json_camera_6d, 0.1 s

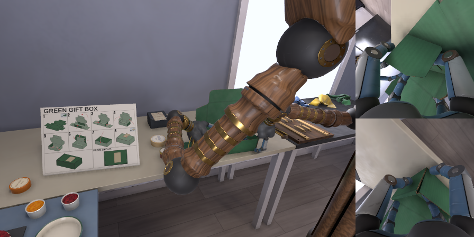R 422 116 1119, -14 57 81, -97 6 -22, 38, tips 0 -22 179, 65 0 179, 5 36 173, -95 9 182. L 202 124 1098, 76 45 47, -58 79 20, 53, tips 0 42 178, 82 0 184, 0 -30 179, -103 -1 181. Base. Camera 632, 4 -90 -44
{"right": {"position": [0.422, 0.116, 1.119], "rotation": [0.176, 0.819, -0.546, -0.974, 0.064, -0.217], "gripper": 0.038, "thumb": [0.000, -0.022, 0.179], "index": [0.065, 0.000, 0.179], "middle": [0.005, 0.036, 0.173], "ring": [-0.095, 0.009, 0.182]}, "left": {"position": [0.202, 0.124, 1.098], "rotation": [0.282, 0.426, -0.860, -0.584, 0.787, 0.199], "gripper": 0.053, "thumb": [0.000, 0.042, 0.178], "index": [0.082, 0.000, 0.184], "middle": [0.000, -0.030, 0.179], "ring": [-0.103, -0.001, 0.181]}, "base": [0.000, 0.000, 0.000]}

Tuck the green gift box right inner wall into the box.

{"right": {"position": [0.424, 0.115, 1.120], "rotation": [0.169, 0.819, -0.548, -0.976, 0.061, -0.209], "gripper": 0.038, "thumb": [0.000, -0.023, 0.179], "index": [0.065, 0.000, 0.178], "middle": [0.006, 0.036, 0.173], "ring": [-0.099, 0.008, 0.181]}, "left": {"position": [0.203, 0.128, 1.100], "rotation": [0.278, 0.428, -0.860, -0.579, 0.789, 0.205], "gripper": 0.067, "thumb": [0.000, 0.057, 0.181], "index": [0.075, 0.000, 0.184], "middle": [0.000, -0.030, 0.179], "ring": [-0.097, -0.002, 0.182]}, "base": [0.000, 0.000, 0.000]}
